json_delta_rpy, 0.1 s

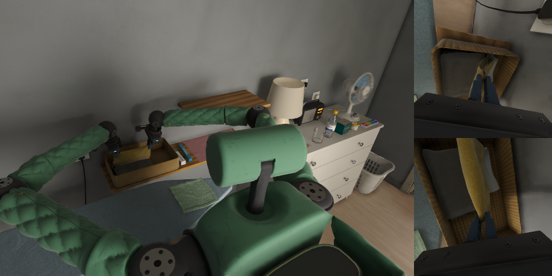R 950 -28 142, 33 15 -93, 94 0 33, 10. L 950 156 142, 34 -15 -93, 94 0 34, 8. Base. Camera -256 344 975, 72 -45 -53, -50 -86 4

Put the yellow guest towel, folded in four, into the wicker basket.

{"right": {"position": {"x": -5.3, "y": -0.2, "z": -4.3}, "rotation": {"roll": 0.0, "pitch": 0.8, "yaw": 0.0}, "grip": 0.05}, "left": {"position": {"x": -4.7, "y": -0.3, "z": -4.1}, "rotation": {"roll": -0.2, "pitch": 0.7, "yaw": 0.0}, "grip": 0.05}}
